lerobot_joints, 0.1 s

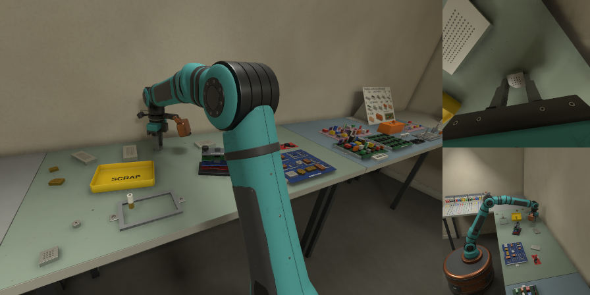R joints 6 24 83 0 73 131, 880 -86 18, 0 0 -100, 69 -73 0, 32. Base. Camera 80 245 436, 67 -60 -44, -64 -77 8
{"j1.pos": 6.0, "j2.pos": 24.1, "j3.pos": 83.1, "j4.pos": 0.0, "j5.pos": 72.8, "j6.pos": 130.6, "grip.pos": 29, "forward.pos": 0.0, "left.pos": 0.0, "turn_left.pos": 0.0}

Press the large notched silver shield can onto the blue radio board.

{"j1.pos": 6.1, "j2.pos": 23.5, "j3.pos": 81.9, "j4.pos": 0.0, "j5.pos": 74.6, "j6.pos": 129.9, "grip.pos": 0, "forward.pos": 0.0, "left.pos": -0.1, "turn_left.pos": 0.0}
